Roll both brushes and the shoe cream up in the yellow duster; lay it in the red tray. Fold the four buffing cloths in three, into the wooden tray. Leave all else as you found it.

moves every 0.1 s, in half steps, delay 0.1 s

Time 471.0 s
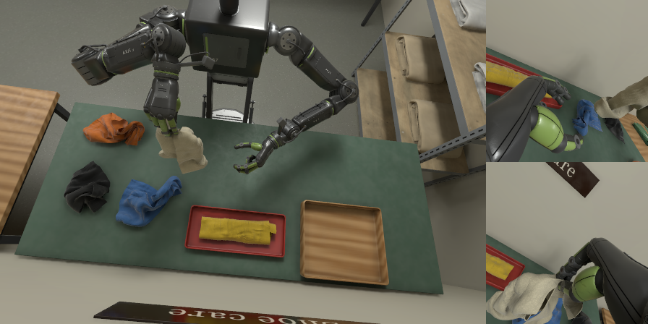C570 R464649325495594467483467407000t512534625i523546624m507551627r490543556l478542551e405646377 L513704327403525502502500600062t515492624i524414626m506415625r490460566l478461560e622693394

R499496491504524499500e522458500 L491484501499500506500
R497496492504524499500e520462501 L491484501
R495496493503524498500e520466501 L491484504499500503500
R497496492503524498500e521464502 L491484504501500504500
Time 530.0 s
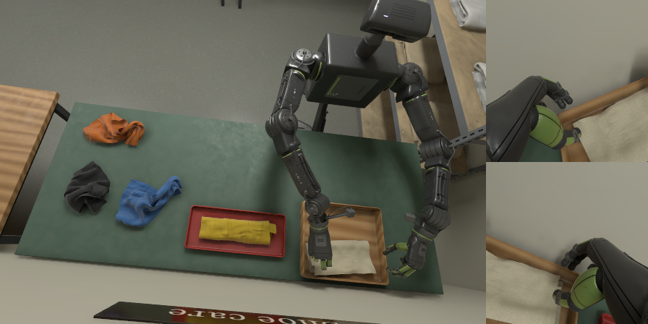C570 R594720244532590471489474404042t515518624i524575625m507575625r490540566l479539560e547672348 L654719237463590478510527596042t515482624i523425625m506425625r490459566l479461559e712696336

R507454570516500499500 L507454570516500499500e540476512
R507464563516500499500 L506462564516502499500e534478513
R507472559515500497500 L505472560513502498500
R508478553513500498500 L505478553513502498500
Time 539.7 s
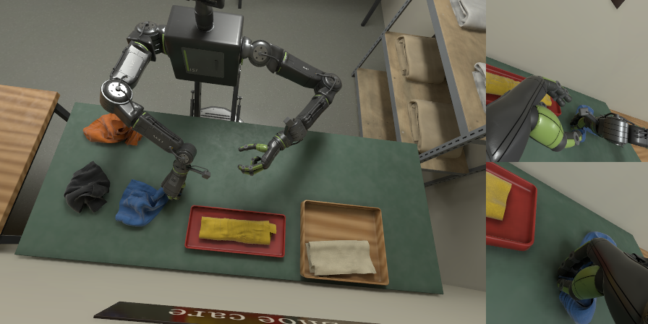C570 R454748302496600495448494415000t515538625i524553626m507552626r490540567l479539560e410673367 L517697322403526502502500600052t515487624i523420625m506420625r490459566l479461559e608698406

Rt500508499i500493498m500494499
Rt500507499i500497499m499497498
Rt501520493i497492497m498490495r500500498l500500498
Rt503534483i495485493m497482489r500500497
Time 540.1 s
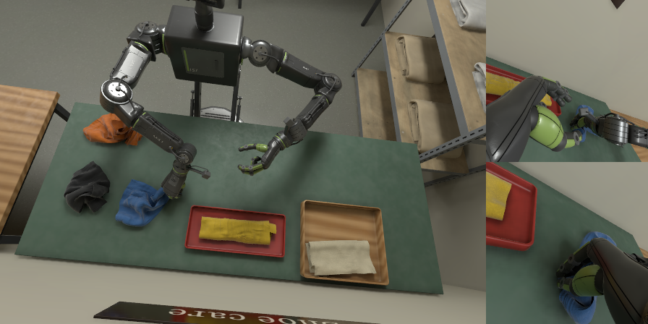C570 R454748302496600495448494415000t515539626i524550625m506552627r490540566l479539560e410673367 L517697322403526502502500600052t515487624i523420625m506420625r490459566l479461559e608698406

Rt506543475i493480490m497477485l501500497
Rr500500497
Ri498480490r500500497l501501497
Rr500500497
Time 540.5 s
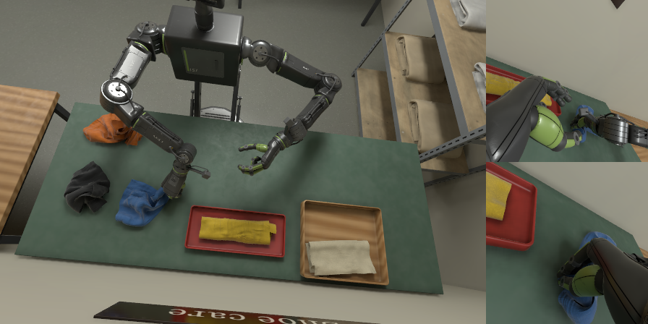C570 R454748302496600495448494415000t516542625i524548625m506549626r490540562l479540556e410673367 L517697322403526502502500600052t515487624i523420625m506420625r490459566l479461559e608698406

Rr500500497l500500498
Rr500500497l500500498
Rl500500498
R498496504r500501497l500501498
R495486503500498500500l500501498
R492476503500496500500
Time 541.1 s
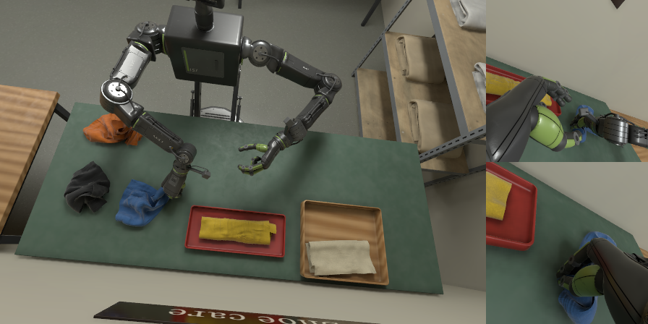C570 R454747302496600495448494415000t516542625i524549625m506549626r491541558l479540553e409672368 L517697322403525502502500600052t515487624i523420625m506420625r490459566l479461559e608698406

R490462502500494500500r499501499l500501499
R488450504500492500500l500501499
R488440504497490499500r499501499e476464514
R488434504496488501500r500502499e475460517
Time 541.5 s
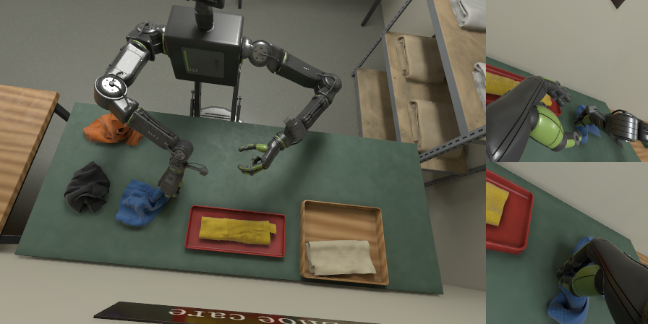C570 R452739302496600494452493412000t516542625i524548625m506549626r490542557l478542551e405666370 L517697322403525502502500600052t515487624i523420625m506420625r490459566l479461559e608698406

R486434505497486502500e476460519
R487434506498488501500
R488432508496488501500
R490434510496488501500
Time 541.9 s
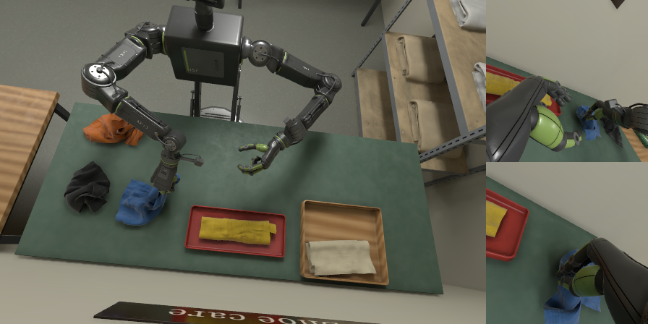C570 R449724303496600491461490408000t516542625i524548625m506549626r490543556l478542551e399658374 L517697322403525502502500600052t515487624i523420625m506420625r490459566l479461559e608698406

R491434511497488502500 L497498502
R492434510497488502500e485468520
R497432509496488501500e488468521
R500434510496488501500e489472520
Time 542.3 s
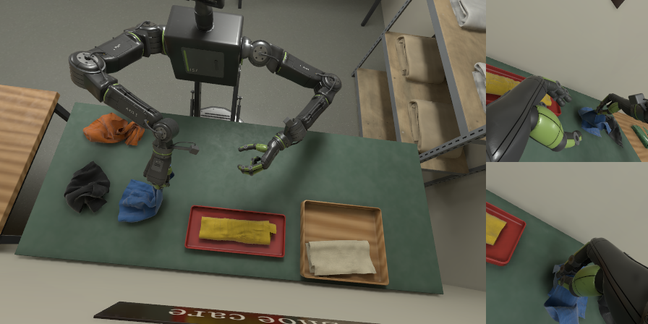C570 R448710305496599487470487406000t516542625i524548625m506549626r490543556l478542551e395651379 L517697322403526502502500600052t515487624i523420625m506420625r490459566l479461559e608698406

R502434513496490501500e491474518
R506434515496492501500e495472518
R510436518496492501500
R511436519496492501500
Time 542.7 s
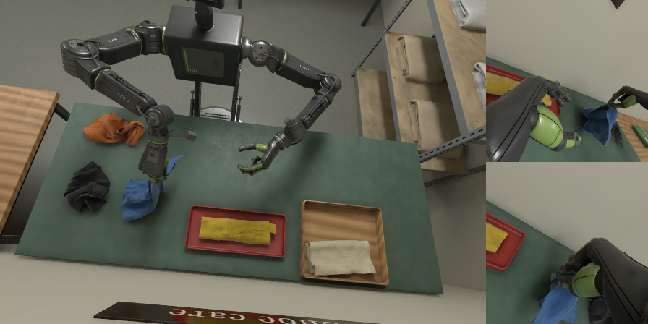C570 R449695307496599484477483404000t516542625i524548625m506549626r490543556l478542551e393645383 L517697322403526502502500600052t515487624i523420625m506420625r490459566l479461559e608698406

R510436522496492501500
R513438523496492501500
R513438523496492501500
R515438521496492501500e504472519
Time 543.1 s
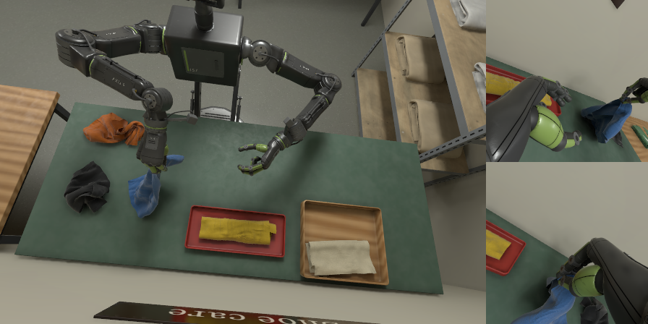C570 R452682311496598480483480404000t516542625i523548625m506549626r490543556l478542551e393640387 L517697322403525502502500600052t515487624i523420625m506420625r490459566l479461559e608698406

R515436521496490501500
R516436523496490501500
R514438524494494499500
R516438523494494499500
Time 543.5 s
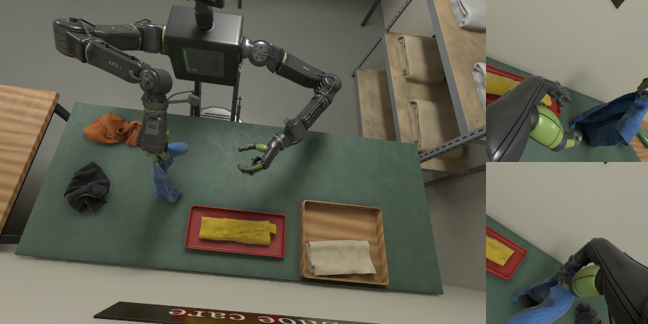C570 R456668316497597476490476403000t516542625i523548625m506549626r490543556l478542551e394635391 L517697322403525502502500600052t515487624i523420625m506420625r490459566l479461559e608698406

R516438523496494501500
R516440523496494501500e514474517
R518446522496494501500
R516450520496496501500
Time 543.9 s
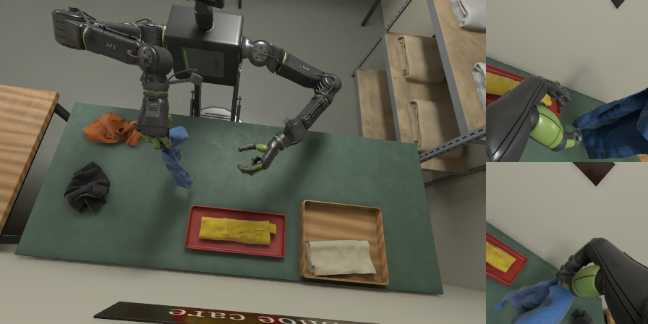C570 R460655320498596473494473404000t516542625i523548625m506549626r490543556l478542551e396630394 L517697322403525502502500600052t515487624i523420625m506420625r490459566l479461559e608698406

R513456518496496501500
R510464515497496499500
R506474513497496499500
R505482511
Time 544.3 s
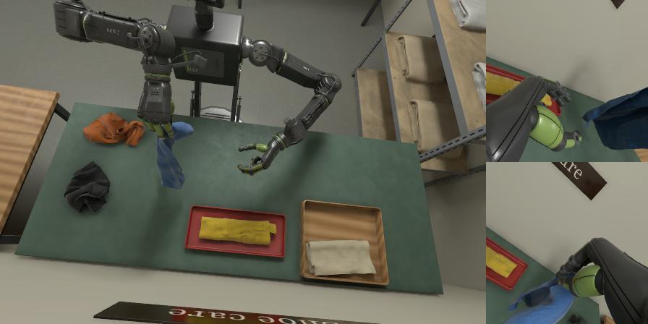C570 R463647323499595470497470405000t516542625i523548625m506549626r490543556l478542551e398628396 L517697322403526502502500600052t515487624i523420625m506420625r490459566l479461559e608698406

R503488508
hold
R497498502
hold
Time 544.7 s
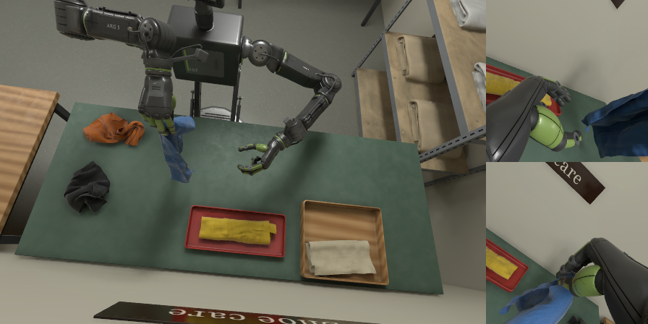C570 R464645324499595470498470405000t516542625i523548625m506549626r490543556l478542551e399627396 L517697322403525502502500600052t515487624i523420625m506420625r490459566l479461559e608698406

hold
hold
hold
R497498502
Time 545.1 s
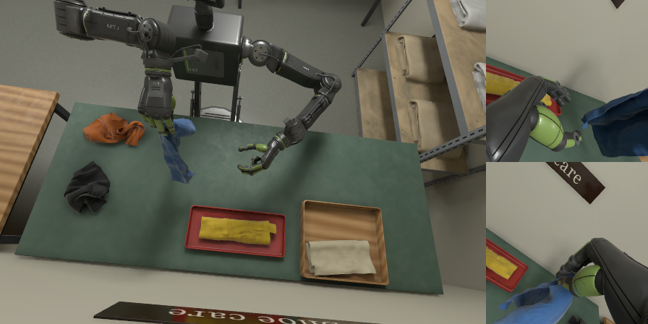C570 R464645324499595470498470405000t516542625i523548625m506549626r490543556l478542551e399627396 L517697322403526502502500600052t515487624i523420625m506420625r490459566l479461559e608698406

hold
hold
hold
hold
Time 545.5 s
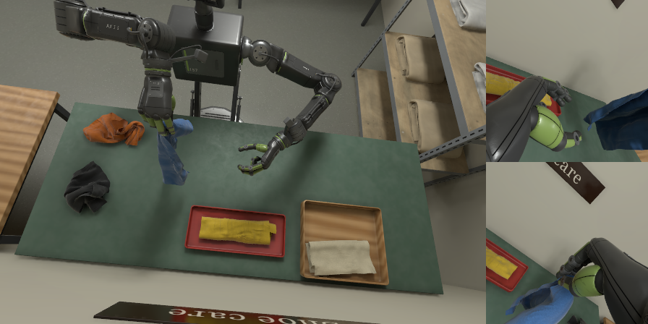C570 R464645324499595470498470405000t516542625i523548625m506549626r490543556l478542551e398627396 L517697322403526502502500600052t515487624i523420625m506420625r490459566l479461559e608698406

R498498504
hold
hold
hold
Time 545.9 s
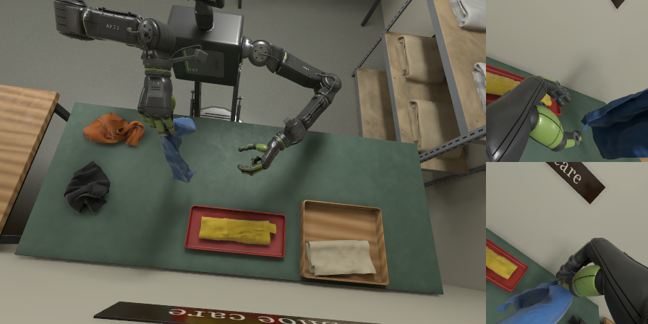C570 R464645324499595470498470405000t516542625i523548625m506549626r490543556l478542551e398627396 L517697322403526502502500600052t515487624i523420625m506420625r490459566l479461559e608698406

hold
hold
hold
hold
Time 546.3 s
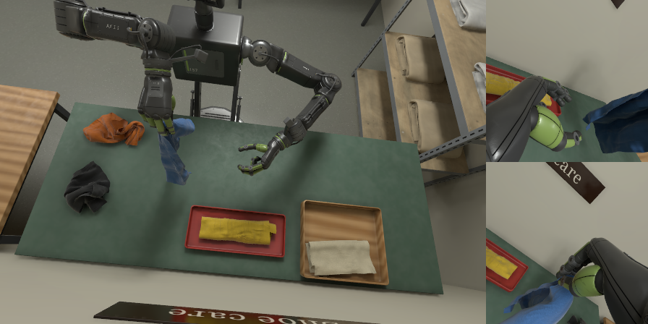C570 R464645324499595470498470405000t516542625i523548625m506549626r490543556l478542551e398627396 L517697322403526502502500600052t515487624i523420625m506420625r490459566l479461559e608698406

hold
hold
hold
hold
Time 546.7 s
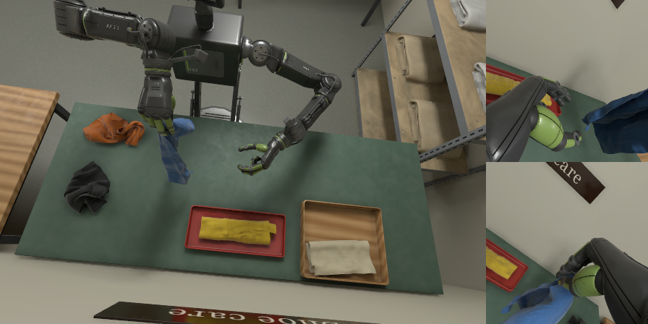C570 R464645324499595470498470405000t516542625i523548625m506549626r490543556l478542551e398627396 L517697322403526502502500600052t515487624i523420625m506420625r490459566l479461559e608698406

hold
hold
hold
hold
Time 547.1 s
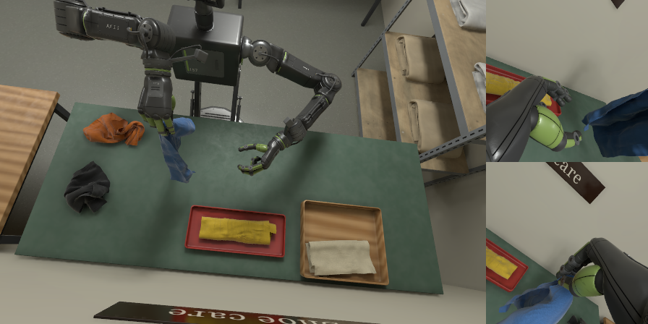C570 R464645324499595470498470405000t516542625i523548625m506549626r490543556l478542551e398627396 L517697322403526502502500600052t515487624i523420625m506420625r490459566l479461559e608698406

hold
hold
hold
hold
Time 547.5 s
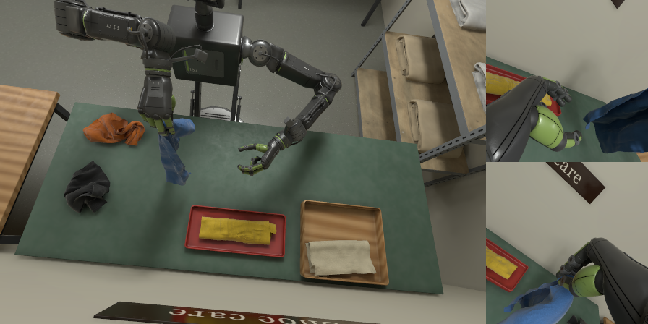C570 R464645324499595470498470405000t516542625i523548625m506549626r490543556l478542551e398627396 L517697322403526502502500600052t515487624i523420625m506420625r490459566l479461559e608698406

hold
hold
hold
hold
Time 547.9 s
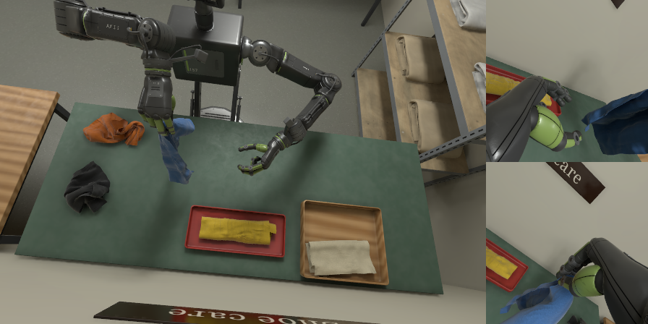C570 R464645324499595470498470405000t516542625i523548625m506549626r490543556l478542551e398627396 L517697322403526502502500600052t515487624i523420625m506420625r490459566l479461559e608698406

hold
hold
hold
hold
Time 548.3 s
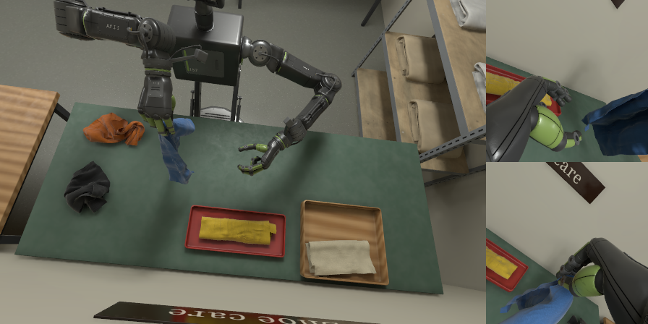C570 R464645324499595470498470405000t516542625i523548625m506549626r490543556l478542551e398627396 L517697322403526502502500600052t515487624i523420625m506420625r490459566l479461559e608698406

hold
hold
hold
hold
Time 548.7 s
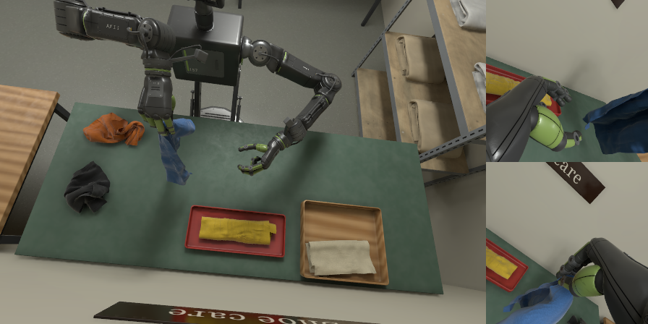C570 R464645324499595470498470405000t516542625i523548625m506549626r490543556l478542551e398627396 L517697322403526502502500600052t515487624i523420625m506420625r490459566l479461559e608698406

hold
hold
hold
hold
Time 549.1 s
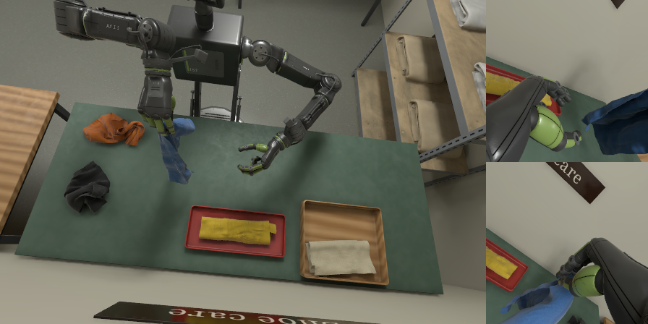C570 R464645324499595470498470405000t516542625i523548625m506549626r490543556l478542551e398627396 L517697322403526502502500600052t515487624i523420625m506420625r490459566l479461559e608698406

hold
R497498502500492500500 L493494505499500503500t500497500i500501500m500501500
R497498499500484500500 L488488508t500492500i500503500m500503500r500500499l500500499
R497498499499478498500 L485486510499498503500t500495500i500502500m500502500r500501500l501500500
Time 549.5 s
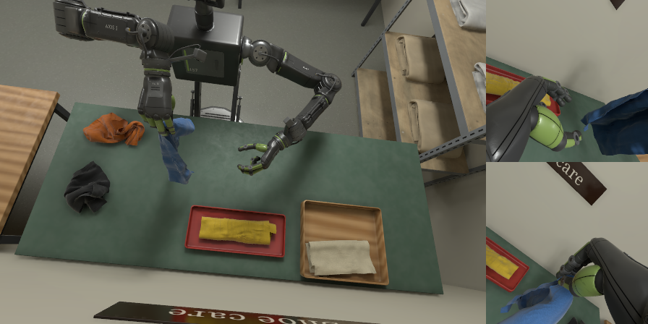C570 R464645324501595470503470405000t516542625i523548625m506549626r490543556l478542551e397628396 L516696323403524502502500600048t515484624i523421625m506421625r490459566l478461559e608698406

R497498499499476498500 L485486510499498503500t500491499i500504500m500504499r500500499l500500499
R497498499500476500500 L484484509501498504500t500503500i501500500m500501500r500500501l500500501
R497498499500474500500i494482491e482514498 L484484509501500504500
R499498498500474500500 L485486510499500506500i500499500m500499501
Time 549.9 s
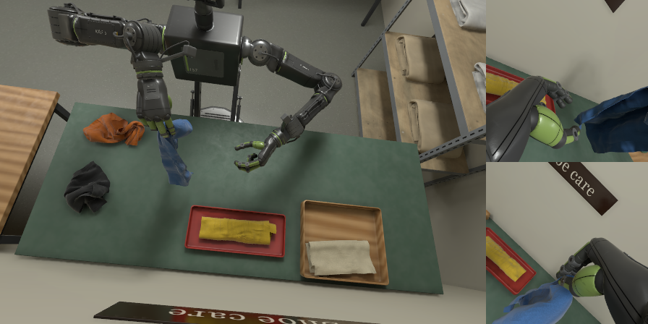C570 R464645323506595470521470407000t516542625i523548625m506549626r490543556l478542551e392632395 L513693324402521501501500600044t515482624i524423625m506423625r490460566l478461560e608697405

R497498499501476497500 L485486510m500499500
R497498499501476497500 L482484510501498504500
R497498499500474500500 L481486508501498504500e497492492
R499500498500474500500 L482488510501498504500e498492494
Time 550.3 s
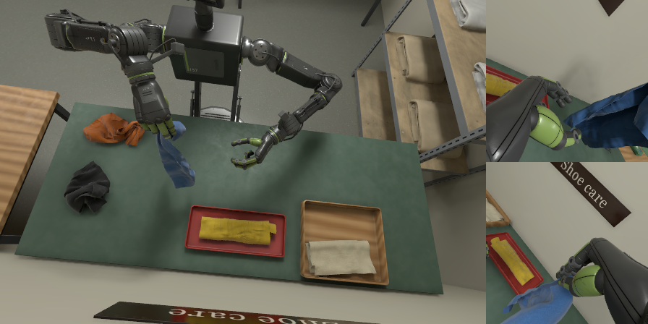C570 R464645322512595472538470413000t515542625i524547625m506549626r490543556l478542551e388637393 L510690325402518500500500600047t515484624i523422625m506422625r490460566l478461560e608696404

R499498498499474498500 L484486509e497496492
R497498499500476500500 L484488509499498503500e497498492
R498498501500476500500 L482486510499500506500
R498500501500474500500 L482488510499500506500
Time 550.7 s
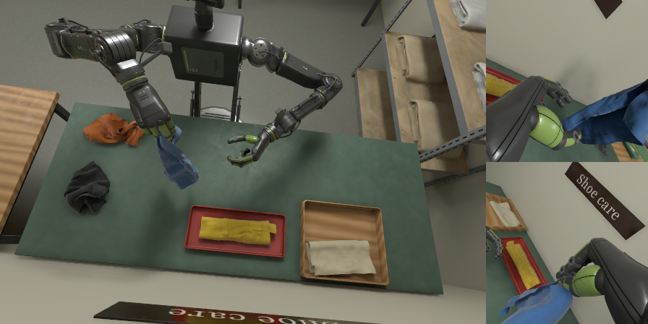C570 R464645322517595475554470422000t515542625i523547625m506550626r490543556l478542551e387641390 L506688327401515499499500600047t515484624i523422625m506422625r490460566l478461560e607695403

R497498499499474498500 L483486507499498503500
R499498498501476497500 L481488508499498503500
R499498498502476499500 L481488508499498503500
R499498498500474500500 L481488508499498503500
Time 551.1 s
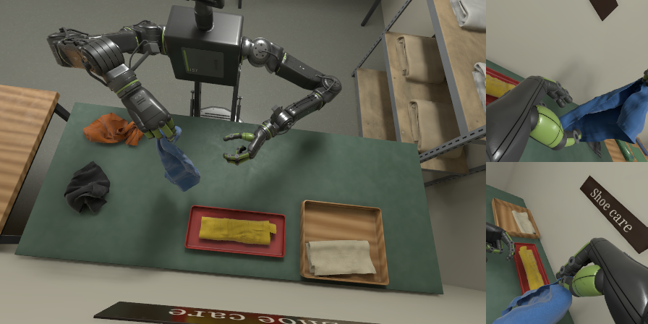C570 R465645321522595479568469433000t515542625i523547625m506550626r490543556l478542551e387646387 L502685328401512498498500600047t515484624i523422625m506422625r490460566l478461560e606697401

R499498498500474500500 L483488507
R500498500500476500500 L481488508499498503500
R498498501500476500500 L481488508
R497498499500476500500e514508488 L481488508499498503500
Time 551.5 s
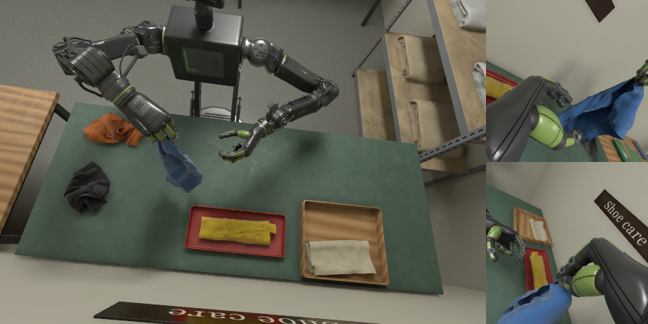C570 R465645320526595484579470447000t515542625i523547625m506550626r490543556l478542551e389649383 L499683329401510496496500600047t515484624i523422625m506422625r490460566l478461560e604700398

R499498498499474498500m497478486 L481488508499498503500
R499498498499474498500 L481488508
R500500500500476500500 L481490508499500503500
R500500500500476500500 L481488508501498504500
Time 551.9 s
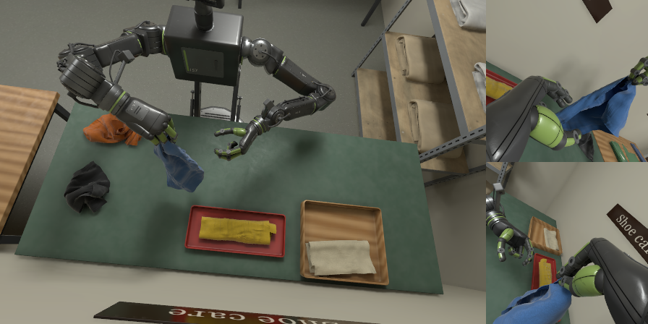C570 R465645320529595489588469463000t515542625i523547625m506550626r490543556l478542551e394651380 L495681330400508496496500600047t515484624i523422625m506422625r490460566l478461560e602703395

R498496501500474500500 L481490508
R497496499500476500500 L481490508499498503500
R500498500500478500500 L483490507
R500500500500482500500 L485492506
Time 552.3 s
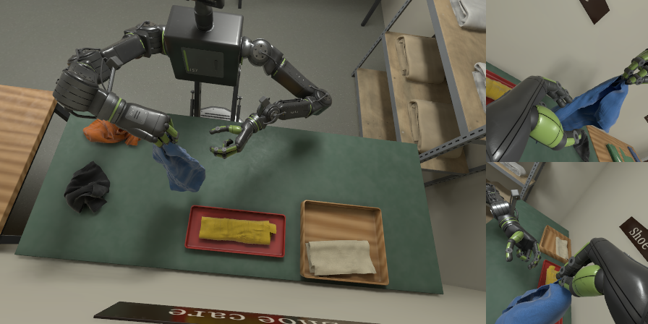C570 R465645319530595494593469480000t515542625i523546624m506550627r490543556l478542551e401651376 L491679331400506494494500600047t515484624i523422625m506422625r490460566l478461560e599707392

R498498501500486500500 L486492505499498503500
R497498502500488500500 L489494505
R498498504500492500500 L492496506e495494493
Le501492497
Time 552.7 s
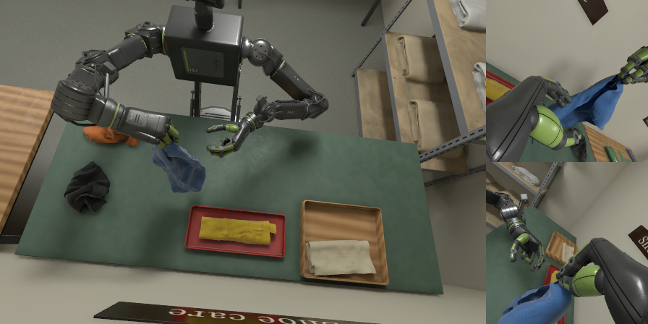C570 R465645319531595497594469489000t515542625i523546624m506550627r490543556l478542551e406651375 L489678331400505493493500600047t515484624i523422625m506422625r490460566l478461560e597708390

hold
hold
hold
hold
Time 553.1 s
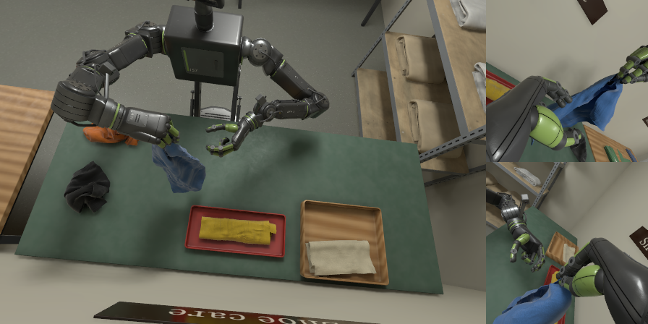C570 R465645319531595497594469489000t515542625i523546624m506550627r490543556l478542551e406651375 L489678332400505493493500600047t515484624i523422625m506422625r490460566l478461560e597708390

hold
hold
L497498502
hold
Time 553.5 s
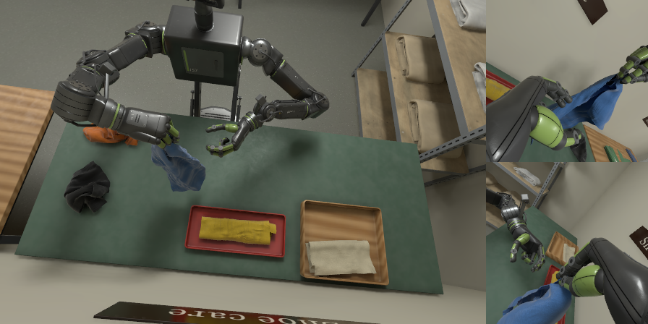C570 R465645319531595497594469489000t515542625i523546624m506550627r490543556l478542551e406651375 L489678331400505493493500600047t515484624i523422625m506422625r490460566l478461560e597708390

hold
hold
hold
hold
